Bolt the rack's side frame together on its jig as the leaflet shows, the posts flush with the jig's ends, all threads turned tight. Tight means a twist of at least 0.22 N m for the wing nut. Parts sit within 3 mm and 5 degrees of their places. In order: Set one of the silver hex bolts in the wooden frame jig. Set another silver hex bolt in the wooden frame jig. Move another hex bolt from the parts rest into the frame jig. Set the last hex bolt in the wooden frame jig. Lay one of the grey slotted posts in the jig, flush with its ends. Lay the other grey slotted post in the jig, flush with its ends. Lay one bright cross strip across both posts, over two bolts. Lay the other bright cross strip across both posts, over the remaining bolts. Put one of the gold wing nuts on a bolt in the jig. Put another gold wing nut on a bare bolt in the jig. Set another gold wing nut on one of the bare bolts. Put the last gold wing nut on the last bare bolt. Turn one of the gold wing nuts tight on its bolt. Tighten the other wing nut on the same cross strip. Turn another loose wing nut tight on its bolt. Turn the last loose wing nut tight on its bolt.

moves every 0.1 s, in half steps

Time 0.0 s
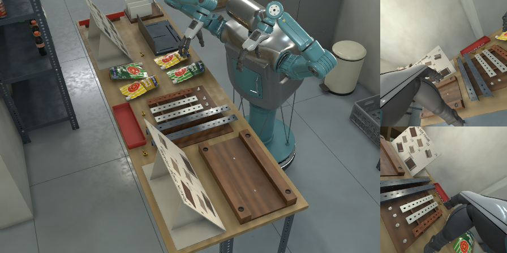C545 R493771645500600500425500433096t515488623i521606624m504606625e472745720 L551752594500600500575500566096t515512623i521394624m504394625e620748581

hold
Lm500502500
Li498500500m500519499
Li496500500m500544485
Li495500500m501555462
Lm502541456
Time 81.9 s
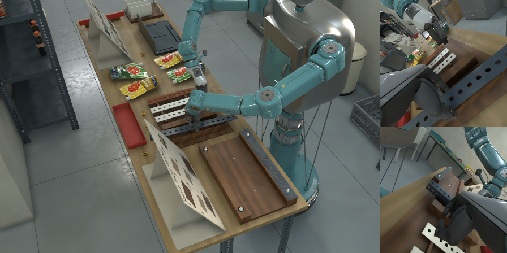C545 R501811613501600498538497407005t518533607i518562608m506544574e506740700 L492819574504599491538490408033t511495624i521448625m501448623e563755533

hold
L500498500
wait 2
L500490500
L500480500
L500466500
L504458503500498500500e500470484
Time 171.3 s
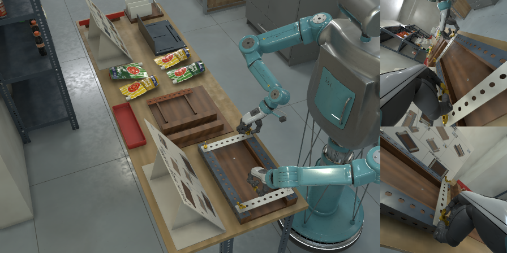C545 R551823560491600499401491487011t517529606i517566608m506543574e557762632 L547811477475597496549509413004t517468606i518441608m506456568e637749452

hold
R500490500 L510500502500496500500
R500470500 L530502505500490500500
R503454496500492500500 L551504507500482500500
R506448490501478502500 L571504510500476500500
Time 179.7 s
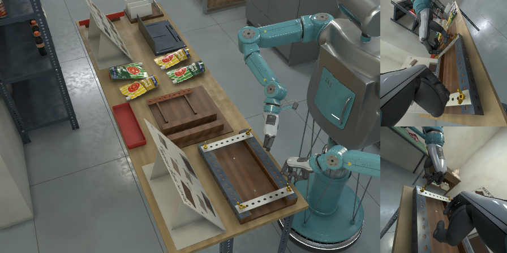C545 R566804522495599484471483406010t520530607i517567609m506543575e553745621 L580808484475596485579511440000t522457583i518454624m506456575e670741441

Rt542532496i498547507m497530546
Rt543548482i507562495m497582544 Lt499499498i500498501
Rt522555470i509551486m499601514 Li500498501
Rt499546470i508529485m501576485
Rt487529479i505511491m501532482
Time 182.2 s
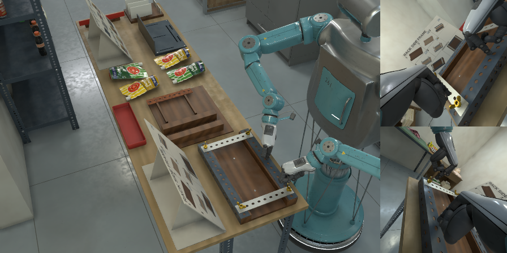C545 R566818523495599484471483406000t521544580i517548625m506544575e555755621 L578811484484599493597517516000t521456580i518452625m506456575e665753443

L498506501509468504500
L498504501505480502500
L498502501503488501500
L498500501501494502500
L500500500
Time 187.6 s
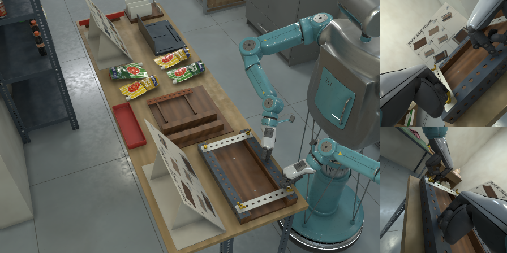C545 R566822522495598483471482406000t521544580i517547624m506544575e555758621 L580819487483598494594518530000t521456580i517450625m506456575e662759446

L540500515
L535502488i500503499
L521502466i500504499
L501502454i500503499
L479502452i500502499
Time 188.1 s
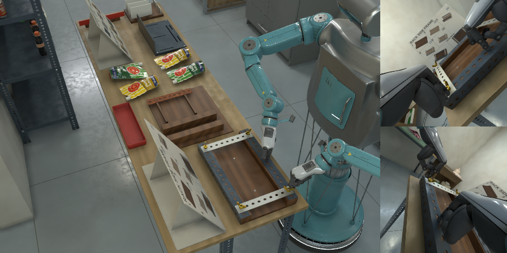C545 R566822523495598482471482406000t521544580i517548625m506544575e555758621 L587819484483598495594518530000t521456580i517453624m506456575e669757444

Ri499503501 L463500465
L455500483i500499500
L460500510e460504505
L471502531i499495502
L491500543i499495502
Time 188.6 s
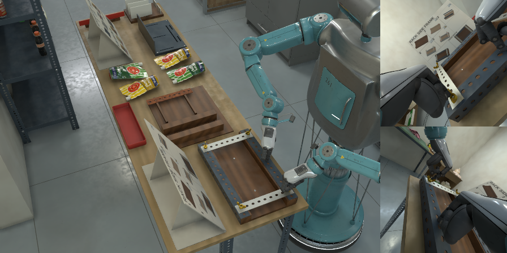C545 R566822522495598483471482406000t521544580i517548624m506544575e555758621 L579819482483598494594518530000t521456580i518456623m506456575e663757445

L512502548
L531502538i499497501
Ri499504501 L540502520i500501500
L536502492
L525502471i500504499
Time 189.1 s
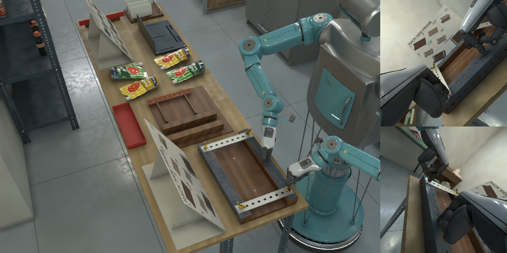C545 R566822523495598482471482406000t521544580i517548624m506544575e555758621 L586819488483598494594518530000t521456580i516446626m506456575e665759445

Ri499505501 L504502457i501506498
L484502452
L466500461i500502499
Ri499506502 L456500478i500501500
L456500503
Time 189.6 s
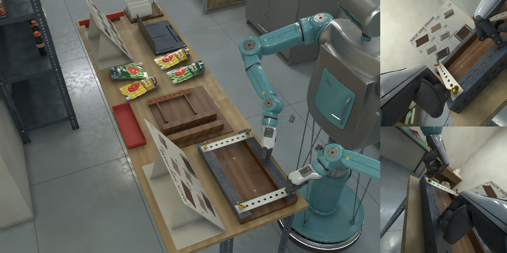C545 R566822523495598483471482406000t521544580i517547624m506544575e555758621 L583819480483598495594517530000t521456580i518457623m506456575e668757444

L467500527e457510509
Ri499504501 L486500542i499496501
L507500548i499496501
L523502540i499497501
Ri499505502 L529502525i499496501
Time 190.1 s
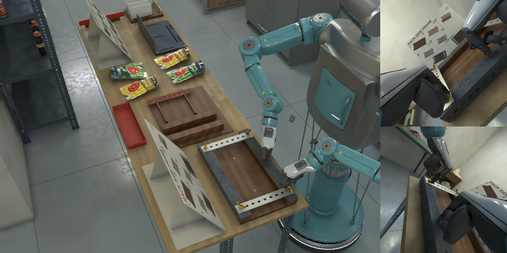C545 R566821522495598482471482406000t521544580i517548624m506544575e555758621 L580819487483598494594518530000t521456580i517452625m506456575e662760446

Ri499506502 L526502506i500499500
Ri499505501 L520502496i500503499
Ri499504501 L515502490i501505498
Ri499503501 L514502488i501507498
Ri498507502
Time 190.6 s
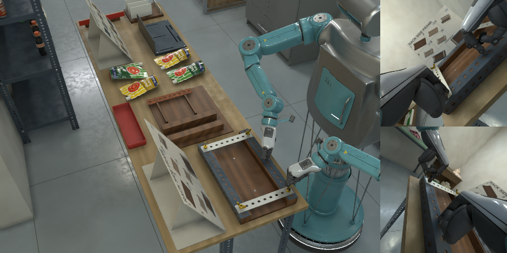C545 R566821523495598482471482406000t521544580i517549625m506544575e555758621 L585819488482598495594518529000t521456580i517445626m506456575e665759445

Ri499505501 Li501509497
Ri499503501
Li501511497
Li501512496
Li501512496
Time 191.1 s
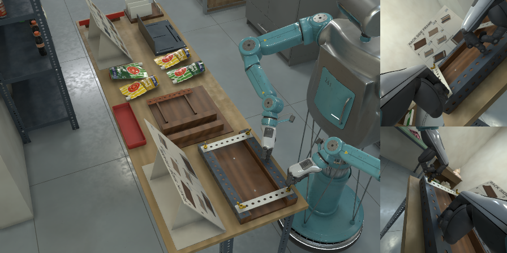C545 R566822523495598482471482406000t521544580i517548625m506544575e555758621 L585819488482598495594518529000t521456580i516446626m506456575e666759445

Li501511496
R499514503 L500502496i502515495
R499506503i499503501 L490500503i503516495
R496494502503502501500 L488488507i503516494
R493478499e494478497 L493470504500502500500
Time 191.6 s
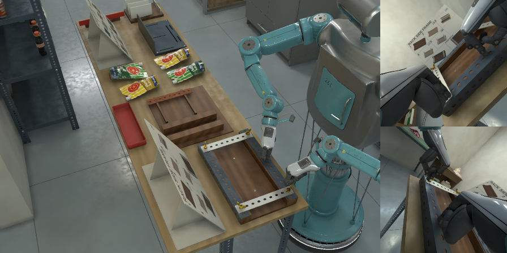C545 R566821523495599484470483406000t521544580i517551625m506544575e555757621 L583817489483598495594518530000t521456580i519460621m506456575e664760445

R477466492500506500500i500499500e494470492 L486452494500510500500i500503499
R456468481500510500500i500498499e494472485 L469448485500518500500i499497501
R430478471500516500500i500498499e497478477 L441452470500528500500i499497502
R411486464500520500500i500499500e498482467 L417460456499536498500i499496502
R399490459500520500500i500498500e503486458 L402468448502540499500i499496502e467458497
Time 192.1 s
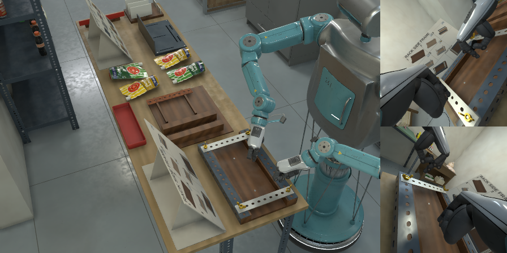C545 R549814516493599485459483411000t521544580i517549625m506544575e554751616 L569805482483599498598517507000t521456580i518455623m506456575e662750443

R398496457500520500500e508490451 L397480446502542499500i500497501e450462504
R404502460500520500500i500499500e511496449 L400490449501538502500i500497501e439470512
R414506466499520503500e513502448 L410500455501534502500i500498501
R422508469499518503500 L417506456500532500500
R440510477498512501500 L420512456498530501500
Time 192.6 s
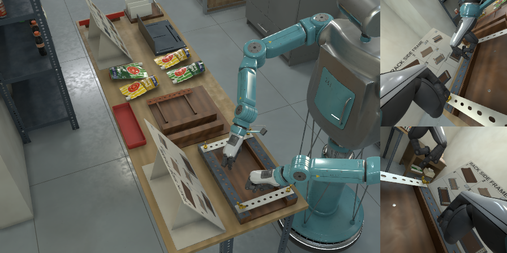C545 R526815506490599486444483419000t521544580i517548624m506544575e557750603 L545804469484599505595517475000t521456580i518453624m506456575e646743446

R458512484500508500500 L424520459499530503500e429550545
R471514488500508500500 L435526467499528503500e429560554
R481514490 L453530475500522500500
R488514495501504502500 L471528484498516501500
L486522491498510501500
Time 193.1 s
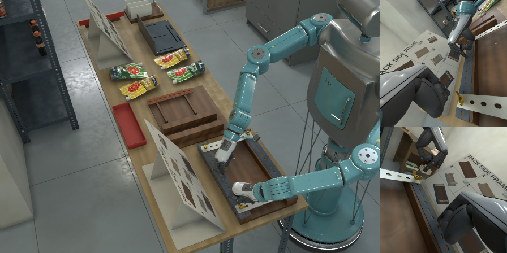C545 R520818504490599487440483422000t521544580i517548624m506544575e560752596 L532810463485598508588518457000t521456580i518452625m506456575e628754459

L497514495
L498508496498502501500
hold
hold
L502500499500500500500
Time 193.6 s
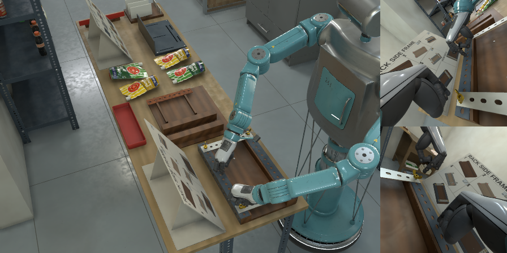C545 R520818504489599487440483422000t521544580i517548624m506544575e560752596 L531812462484598508588517455000t521456580i518452625m506456575e627756461

hold
hold
hold
R501512497 L501514497
R503522496 L503526496
R504522495 L499528503
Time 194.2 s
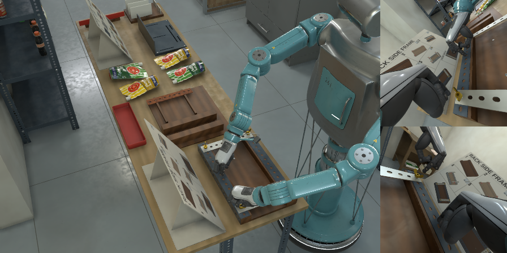C545 R520821504490599487440483422000t521544580i517548624m506544575e561754595 L532815462484598508588517455000t521456580i518452625m506456575e626757462

R499516498 L494520510
R500514500 L497512524
R501518502 L506506533
L525502530
L539502522
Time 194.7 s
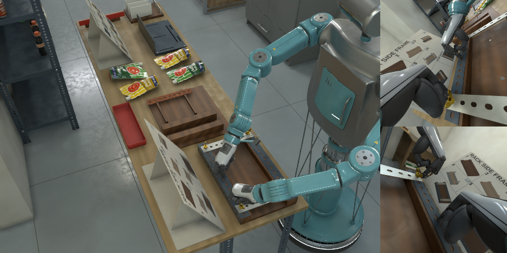C545 R520822503489598486440482422000t521544580i518546624m506544575e562755594 L532817467484598507588518455000t521456580i518452625m506456575e629758460

R502518504502500499500 L547502502i500501500
L540502481i500503499
Ri499503501 L520502465i500504499
L498502458i500504499
Ri499504501 L473502462i500504499
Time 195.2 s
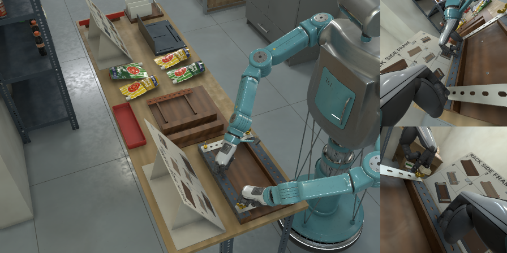C545 R520822503489598485440482422000t521544580i517546624m506544575e562755594 L541818463484598508587518455000t521456580i517451625m506456575e636759455

L456502476
L451500497
Ri499505502 L457502516
Ri499506502 L476502531
L496502539e511494487
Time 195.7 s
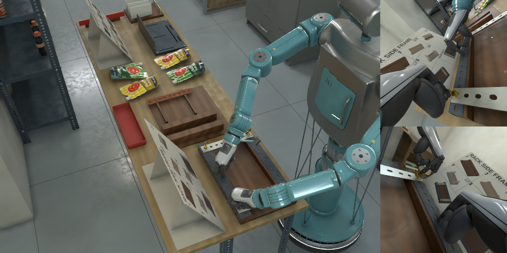C545 R520822503489598486440482422000t521544580i517546624m506544575e562755594 L532818463484598508588518455000t521456580i518458622m506456575e625759464

Ri499505501 L520502537i499495502
L538504529i499494502
Ri499507502 L548506513i499496501
Ri498510503 L544504490
Ri499504502 L527504470i499499500
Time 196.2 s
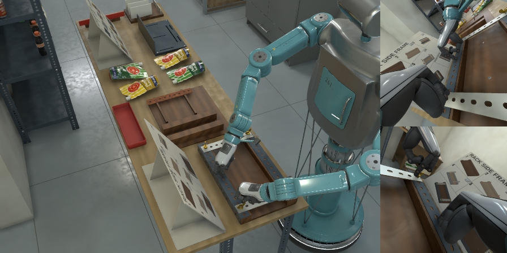C545 R520822503489598485440482422000t521544580i517547624m506544575e562755594 L539818468484598507588518455000t521456580i517450625m506456575e636758455

Ri499509503 L505504459
Ri499507502 L479504461
Ri500502500 L460502471
Ri499504501 L452502494
R501518502 L455502513i499496501
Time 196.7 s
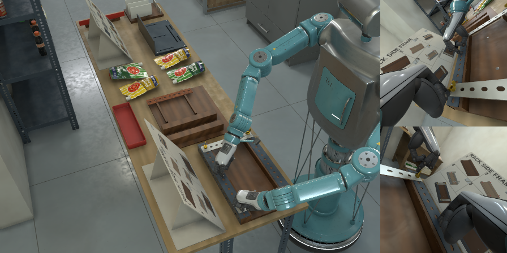C545 R520822503489598486440482422000t521544580i517548623m506544575e562755594 L535818461484598508587518455000t521456580i518455624m506456575e628759461

Ri500499500 L470502529i499496501
Ri501497499 L489500540
Ri501496499 L516502539i499495502e534494466
Ri500499500 L537502530
Ri501495498 L550502512i499494502
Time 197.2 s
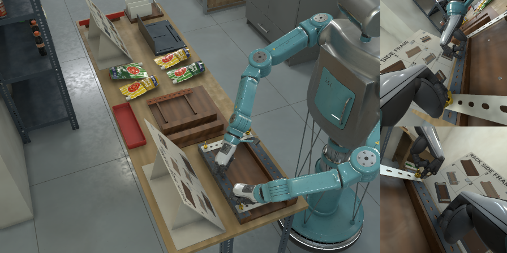C545 R520822503489598485440482422000t521544580i518546623m506544575e562755594 L533818467484598507588518455000t521456580i517452625m506456575e631758459

Ri500496498 L548504493i499498501
Ri501494497 L531504472
Ri501495498 L509504461i500501500
Ri501495498 L484504461i500503499
Ri501494498 L464502467i500503499
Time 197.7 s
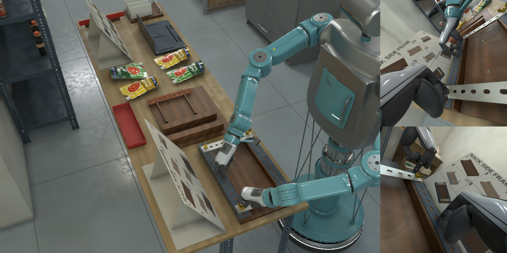C545 R520822503489598485440482422000t521544580i518545623m506544575e562755594 L540818463484598508587518455000t521456580i517448626m506456575e635759456

Ri501493497 L453502484i500504499
Ri501492496 L454502507
Ri502492496 L468500526
L487500539
L512502539i499495502
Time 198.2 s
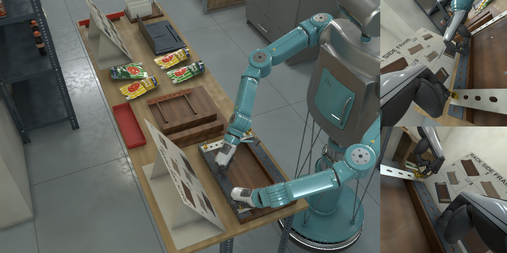C545 R520822503489598486440482422000t521544580i519540621m506544575e562755594 L531818464484598508588518455000t521456580i518455624m506456575e626759464

L533502532e545494458
L547502516i499497501e551490455
L548504497
Ri501496498 L535504477i500502499
L514504463i500503499
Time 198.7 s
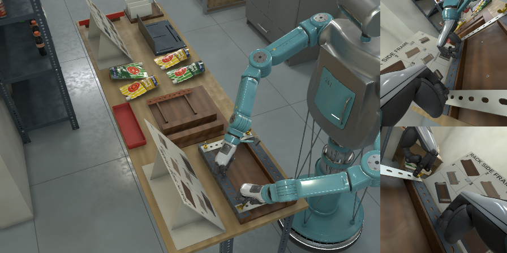C545 R520822503489598486440482422000t521544580i519540621m506544575e562755594 L540818467484598508587518455000t521456580i516446626m506456575e636758455

L487502459i500503499
L469502467i500503499
L456502481
Ri500499499 L453502500i499500500
L465500523i499499501
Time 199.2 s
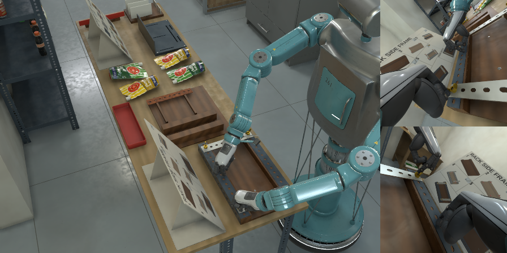C545 R520822503489598486440482422000t521544580i519537620m506544575e562755594 L533819461484598508587518455000t521456580i518454624m506456575e626759463

Ri499501500 L481500537i500499501
L507502539
Ri499501501 L528502535
R502514504 L544502519i499498501e551492455
L548502501e549490460
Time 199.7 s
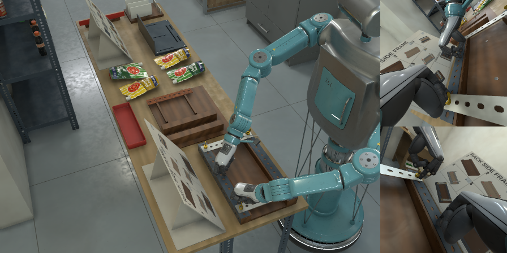C545 R520822503490598486440482422000t521544580i519537620m506544575e562755594 L536819469484598507588518455000t521456580i517450625m506456575e632758458

Ri499502501 L538502478i500503499e536496474
L519504463i500504499e515502490
Ri499503501 L492504459i500504499
L470502464
L456502481
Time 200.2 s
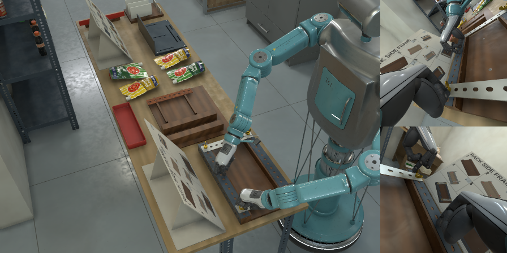C545 R520822503489598486440482422000t521544580i519538620m506544575e562755594 L538819461484598508587518455000t521456580i518455624m506456575e633759458

Ri499503502 L452502499
L462502522i500499500
L478500535i500499500
L499500537i499496501
L515500533i499494502
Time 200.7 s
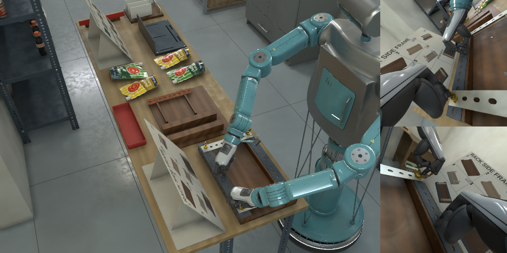C545 R520822503489598486440482422000t521544580i519537620m506544575e562755594 L531819464484598508588518455000t521457580i518457623m506456575e626759463

Ri498505502 L524502524
L526502518i499497501
Ri498506503 L525504514i499498501
Ri498507503 L524504510i500502500
L520504508i500504499
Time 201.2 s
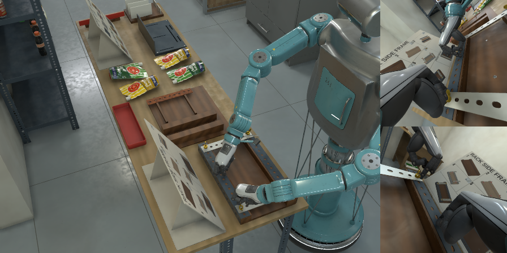C545 R520822503490598486440483422000t521544580i519537620m506544575e562755594 L536818467483598507588518456000t521456580i516443627m506456575e633759458

Ri498508503
Li501509498
Li501511497
Li502513497
Ri498506503 L510506506i502514496
L514506504i502515496
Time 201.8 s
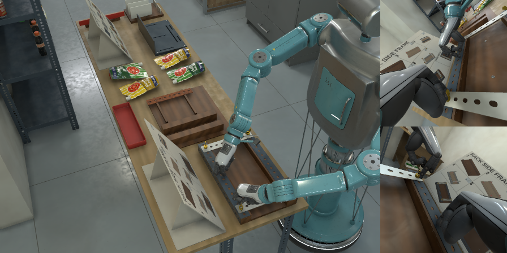C545 R520822503490598486440483422000t521544580i519538619m506544575e562755594 L537818467483598507588518456000t521456580i516442627m506456575e634759457

Ri498505503 L517506502i502515496
L517506502i502516495
Ri498505503 L514506501i503518495
Li503519494
Li503520493
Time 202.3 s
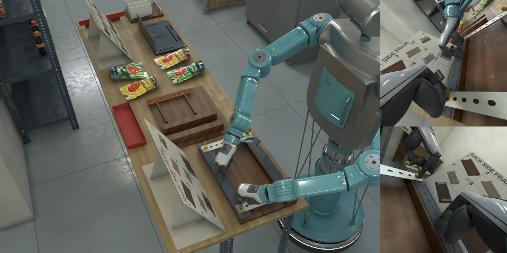C545 R520822503490598486440482422000t521544580i519537620m506544575e562755594 L537818467483598508588518455000t521456580i516442627m506456575e634759457

Li504522492
Ri498506503 Li504523492
L514506501i504524491
Ri498507503 L517506498i504525490e509494491
L520506499i503526490
Ri498508503 L519506497
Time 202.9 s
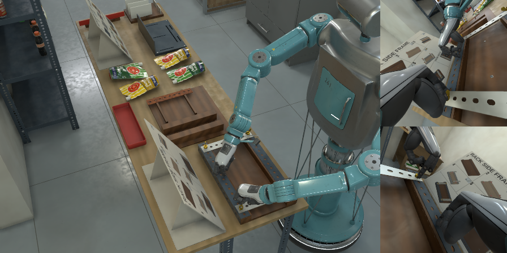C545 R520822503490598486440483422000t521544580i519538619m506544575e562755594 L538818467483598508588519455000t521456580i516443627m506456575e635758456

Li505527489
Li505528489
L518506495i506529488
Li506530487
Li506531486
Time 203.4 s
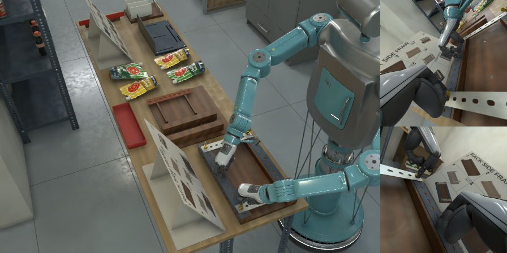C545 R520822503490598486440482422000t521544580i519538619m506544575e562755594 L538818467483598508587519455000t521456580i516444627m506456575e635758456

Ri498506503 Li507532485
R502512504 L514506497i507532485
R502504504i498505503 L503504505i507532485
R502494504 L495498512i507532484
R500478504500502500500i499504502 L499484512i507531483
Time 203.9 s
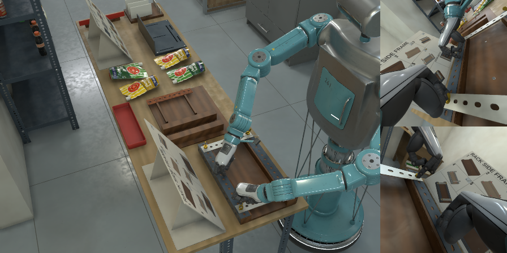C545 R520822503490599487440483422000t521544580i519541621m506544575e562755594 L536818469483598508587518455000t521456580i517453624m506456575e633758457

R498460505500506500500i499502501 L503470514
R497442515501512502500i499503502e482462521 L496470531
R489438531500516500500i499504502e477458533 L480480556i501503498
R473442560500522500500e472460558 L460494582i498489506
R463452583500526500500i500502501e473468573 L451500596i497486507
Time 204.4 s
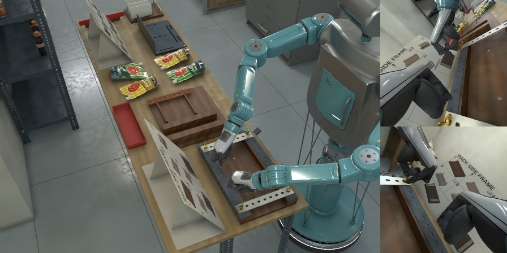C545 R517808510488599488431483430000t521544580i518545624m506544575e556746603 L531813480484598508588518455000t521457581i520464619m506456575e628754460

R460468596500528500500i500502501e477478576 L453508600i498491504
R460488600500528500500e484490576 L458512591i499494503
R458512599500526500500e490504571 L467518570
R461528589502524499500e496512556 L477518546
R475536559502518499500e499516532 L488518524
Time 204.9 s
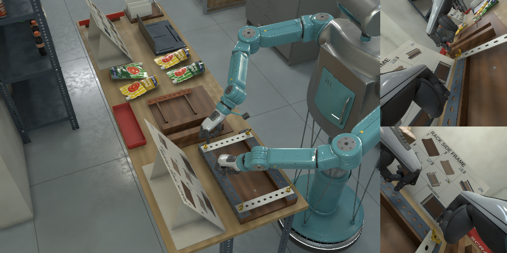C545 R506807536485598491416483448000t521544580i518547624m506544575e552745622 L521816501485598508588517455000t521456580i518454624m506456575e617755472

R488532529500512500500 L496514509
R497522511500508500500 L499508503
R497512504
R500508500
hold
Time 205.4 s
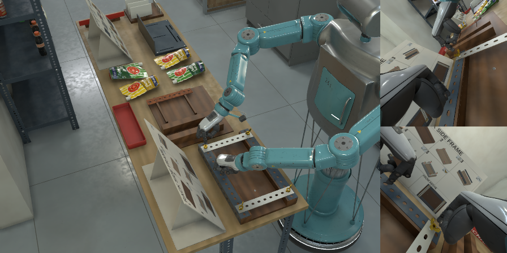C545 R505812540485598492413483454000t521544580i518547624m506544575e553748623 L521818502484598508588517455000t521456580i518454624m506456575e616756473

R500502500
hold
hold
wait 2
R520502499 L500512500
R537506496 L502522499
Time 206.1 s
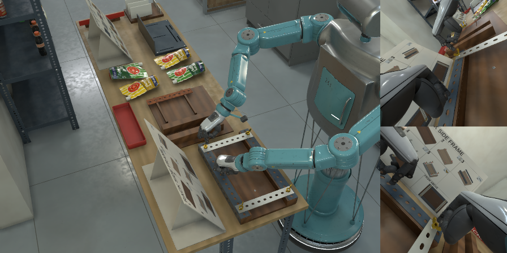C545 R507813540485598492413483454000t521544580i518547624m506544575e553748623 L521820502484598508587517455000t521456580i518454624m506456575e616757473

R530516497 L502522499
R511524499 L499518498
R497526495 L500516500
R490522490 L502518499
R476512481 L502518499
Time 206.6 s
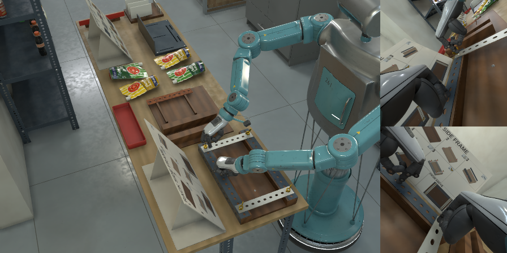C545 R509817539485598492413483454000t521544580i518547624m506544575e553751622 L520821502483598508587519455000t521456580i518456623m506456575e616759475

R464506479
R459502495e500494479 Li499497501
R463500515i499503501
R479500536i499504501 Li499496501
R496502548i499505502
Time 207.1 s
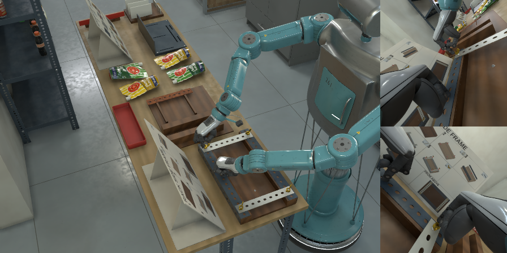C545 R502818541485598491413483454000t521544580i517547624m506544575e554751620 L520821502483598509587519455000t521456580i518456623m506456575e616759475

R515502546
R530504536i499503501 Li498492503
R539504509i500499500 L504518498i498491503
R536502483
R521502462i500497499e499498469 Li498493502
